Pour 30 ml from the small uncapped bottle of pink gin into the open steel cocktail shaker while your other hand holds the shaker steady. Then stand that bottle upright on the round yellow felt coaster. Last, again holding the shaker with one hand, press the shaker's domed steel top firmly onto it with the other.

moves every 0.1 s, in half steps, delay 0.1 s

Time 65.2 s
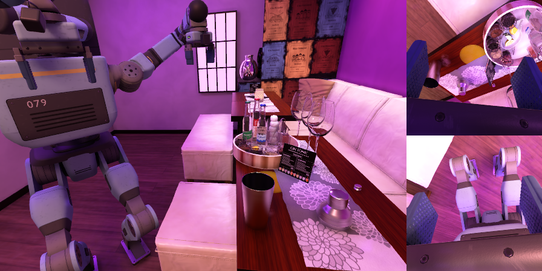C522 R428510357500600500420500441094e338479316 L499507466500600500580500559094e475471563

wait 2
L502502501
L505506503499500502500
L511510504495500504500
L515514506494500506500e510530511
L517516507494500506500e516540509
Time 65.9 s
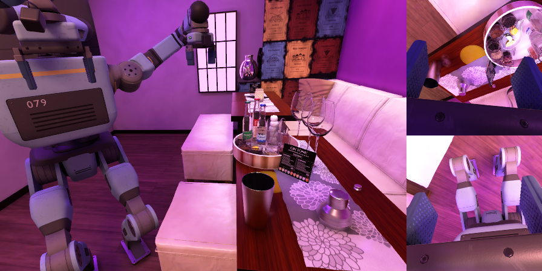C522 R428509357500600500420500441094e338479316 L500508467499600498580502559094e475473564

L519522507494500506500e516542509
L521528503493502508500e517544507
L522532501492502509500e520550505
L523536500492504509500e524558502
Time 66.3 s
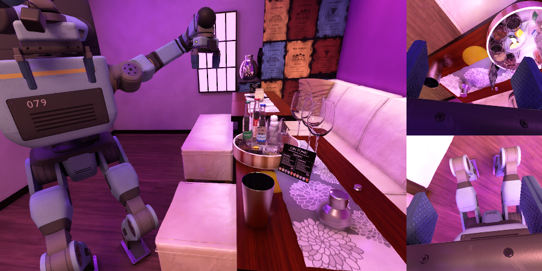C522 R428510358500600500420500441094e338479316 L504513468493600493580509559094e478482566

L525540494492506509500e528558496
L524544486492506509500e531560490
L521546480492508509500e534564485
L521548473494512510500e538564478
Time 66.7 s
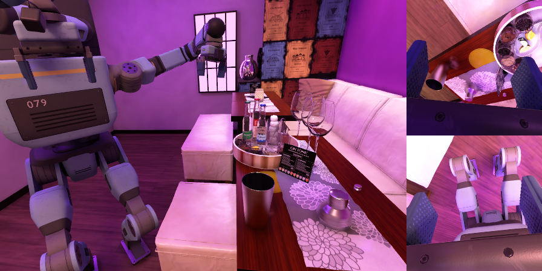C522 R428509358500600500420500441094e338479316 L509522467485598488581519555094e484495566

L517550463494514510500e542562467
L514552457495514509500e543558462
L509550449497518505500e546554457
L506546441498520503500e547544447
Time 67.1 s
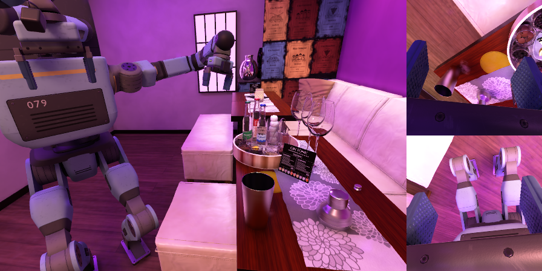C522 R428509358500600500420500441094e338479316 L513533459476596485585528545094e493509559

L503542435501520503500
L500538433502522501500e544528433
Re500496500 L498532432503524499500e543516430
Re499498502 L496526431505524496500e541504426
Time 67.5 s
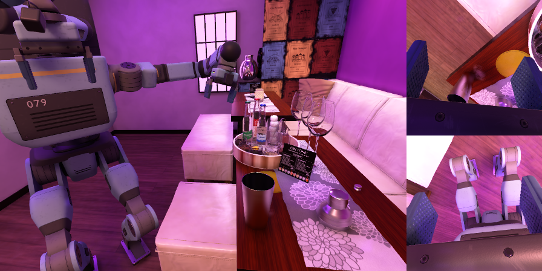C522 R428509357500600500420500441094e338479316 L514542445472595489590530531094e503518546

Re499502502 L494520427507526492500e540494419
Re500502500 L495516430508524491500e535484421
L496510440509522489500e526478427
Re500498500 L497504445510520487500e522468430
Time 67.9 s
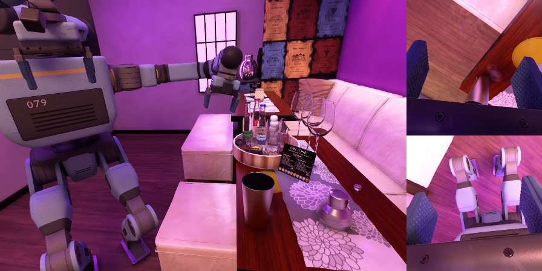C522 R428510357500600500420500441094e338479316 L513547428476597500596524513094e513515525

L498502448511520485500e518460434
L501496454512518484500e513456438
L504492461510516483500e508454447
L507490467510514483500e504454449
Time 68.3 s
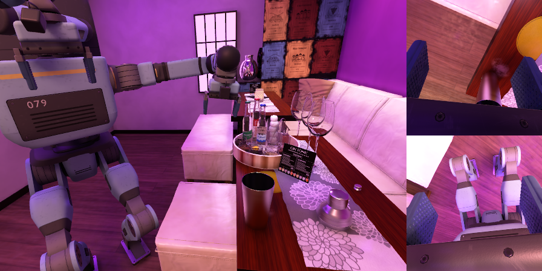C522 R428509357500600500420500441094e338479316 L513547418488599512599512500094e516506511

L509488473510512483500e501456454
L510486476509510484500e499458462
L511484481508508486500e496456467
L510484487508508486500e495460474
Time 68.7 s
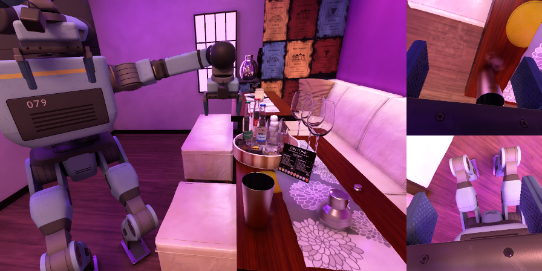C522 R428509357500600500420500441094e338479316 L515545412500598519600502493094e516499504

L511486490507506488500e495470476
L510490492506504490500e496476484
L507492495504502493500e495480488
L504492498503502495500e496484491
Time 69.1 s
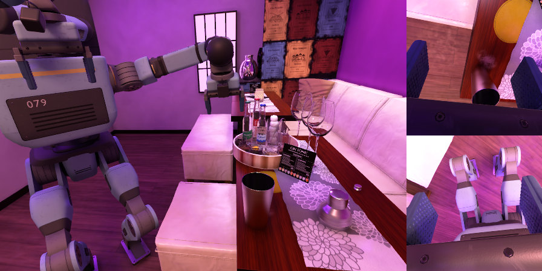C522 R428510357500600500420500441094e338479316 L517542410510597524599493488094e515491499

hold
hold
hold
hold
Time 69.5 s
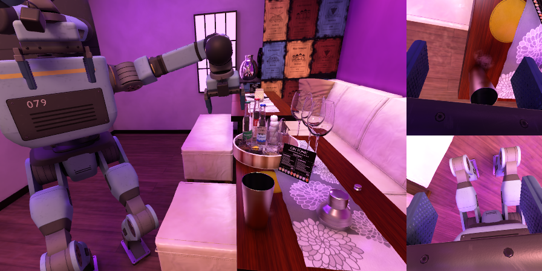C522 R428510358500600500420500441094e338479316 L518541409512596525599491487094e515489498

L501500498
R506508501499496495500 L502504492502502501500
R524530507497486482500 L508516475504510500500
R540554514495476469500 L515528455507518500500
R553568517493468461500 L521534440507522500500
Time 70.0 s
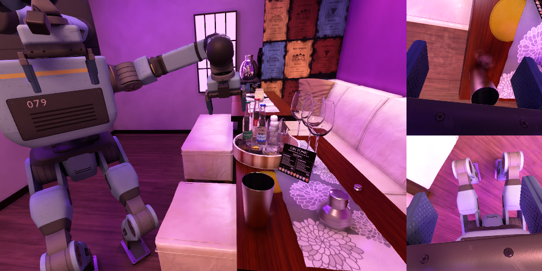C522 R430512358506600499423504437094e338481315 L519542407513596526598491484094e515489494

R560574521491462456500 L522538434510524499500
R560576524491462453500 L522538434510524499500e494502420
R560576524492462451500 L523538432508524498500e491506421
R560576524492462451500 L523538432508526498500e488510421
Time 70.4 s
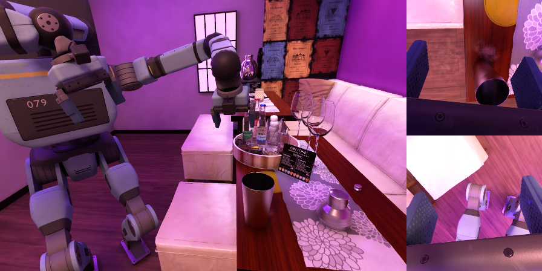C522 R442528363538593499446521418094e339493312 L523550393518594531594493466094e515490478

R560576524492462451500 L521540431509526501500e485514422
R561576526492464451500 L523538432508526498500
R561578526490464450500 L523538432508526498500
R560578528488466449500 L523540432510526499500
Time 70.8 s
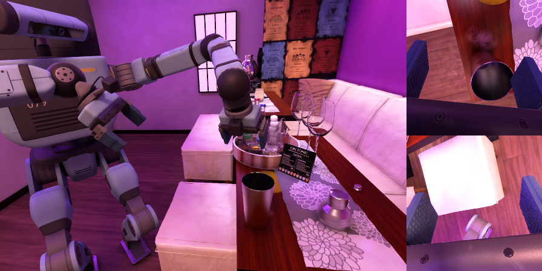C522 R456545368568573509481528406094e341512310 L529559378524591533585496448094e512494460

R560580528488470449500 L522538434508524498500
R562584529487472446500 L519532444505520499500e476522438
R560580528488478449500 L515522458505516499500e479516453
R551568523491490456500 L508510479e489510475
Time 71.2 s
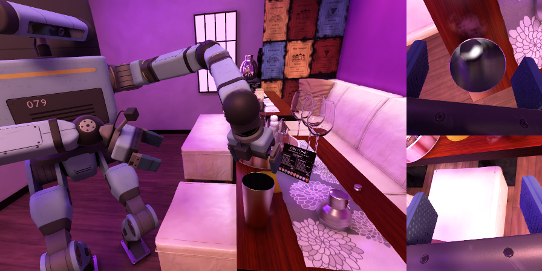C522 R470563375587544522514520403094e344537313 L533567364531589534575500434094e507500444

R543558518493498461500 Le498500496
R538554518492500465500e495660585
R540554519492502465500e492672616
R540556514492506465500e495660636 L500502500
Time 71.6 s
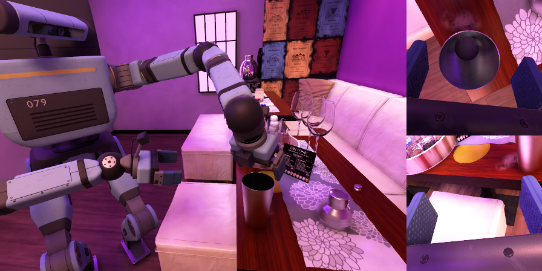C522 R480576380595518525524508403094e345569327 L534568362532588534573500431094e505501441

R532548509496506472500e498612615
R514526504499504486500e500552560
Re500516521
hold
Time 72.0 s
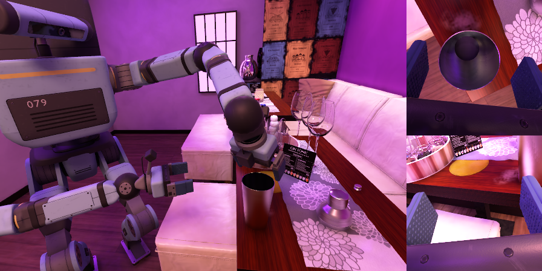C522 R486585382598500522522500402094e344592348 L534569362532588534573500431094e505501441

L500500500
L500508500
L500524500
L500536500
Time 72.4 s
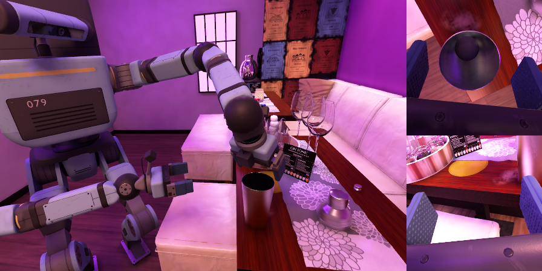C522 R486585382598500522522500402094e344593348 L534569362532588534573500431094e505501441

L502540501
L502540501
L500538500
L500534500e498512496
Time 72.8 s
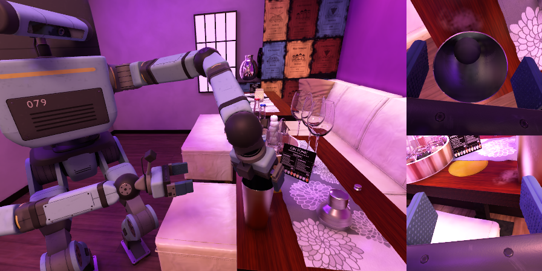C522 R486585382598500522522500402094e344593348 L534578362532588535573500431094e505506440

L500530500e497510494
L500522500
hold
hold
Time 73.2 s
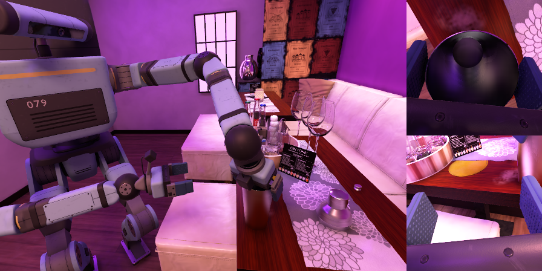C522 R486585382598500522522500402094e344593348 L534584362532588535573500431094e505509439

L500498500500500500466
L500500500
hold
hold
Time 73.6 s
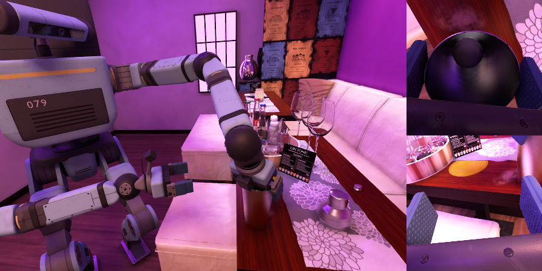C522 R486585382598500522522500402094e344593348 L534584362532588535573500431093e505509439

hold
hold
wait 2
L500482500
L498464503
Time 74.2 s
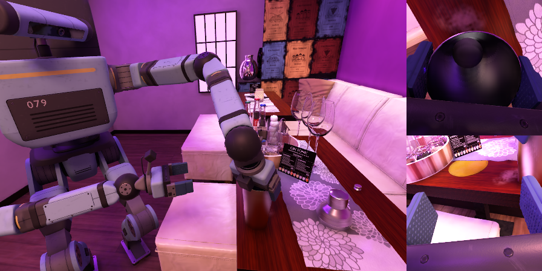C522 R486585382598500522522500402094e344593348 L534583362532588535573500431083e505508439

L485454517
R502498501 L470458536
R516498505 L454472554e522464557
R531500506 L444486569e523466564
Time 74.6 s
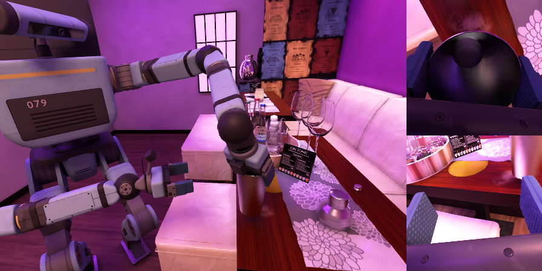C522 R487585382598500522522500402094e344593348 L530575367533588534572500431083e507504445

R539502509 L438494575e522474566
R543500509 L438498575e520482565
R542498508 L446498565e515488553
R534500509 L455498553e512492544
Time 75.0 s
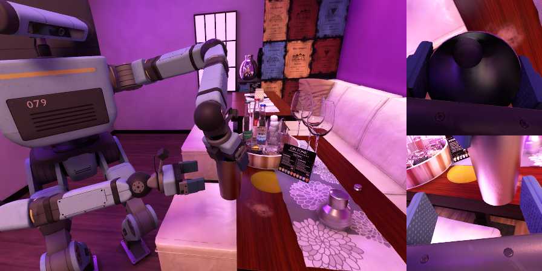C522 R496585384598500522522500402094e352590351 L517574383533588534572500431083e512498459

R519502504 L473498531e505492524
Le502498508
hold
hold
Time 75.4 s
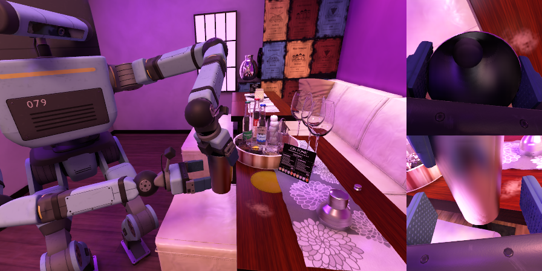C522 R499585384598500522522500402094e356588353 L512574389532588534573500431083e514496465

R525498505
R548496509
R557498513
R556500512
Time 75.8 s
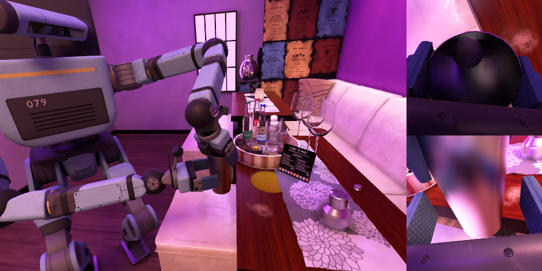C522 R508585386598500522522500402094e364583357 L512574389532588535573500431083e514497464

R542498511
R526498506
R512500503
hold
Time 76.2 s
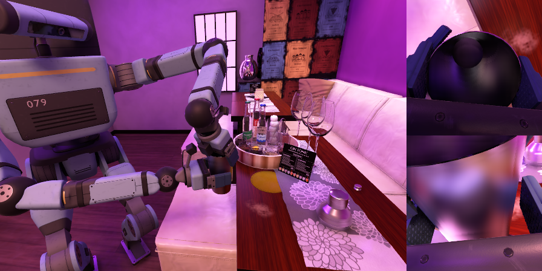C522 R514584388598500522522500402094e370579360 L512574389532588535573500431083e514497464

hold
R500500500498500499460
R500500500498500499460
R500500500500500500460
R500498500500500500460
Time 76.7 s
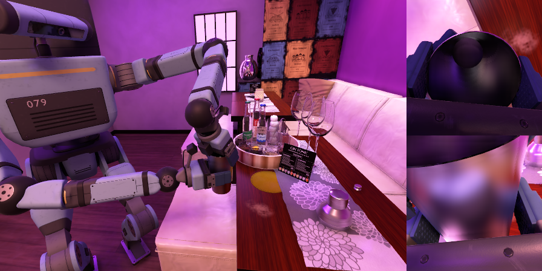C522 R514584388598500522522500402075e371579360 L512574389532588534573500431083e514497464

R500500500500500500490 L499500502500500500511
R500500500500500500490
R501500498502500501490
hold
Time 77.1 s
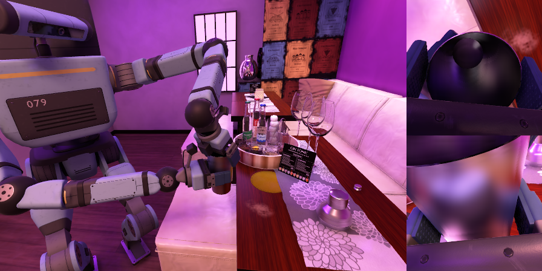C522 R514585388598500522522500402075e371579360 L512574389532588534573500431094e514497465

R500498500 L500496500
L500482500
L500466500
L500452500
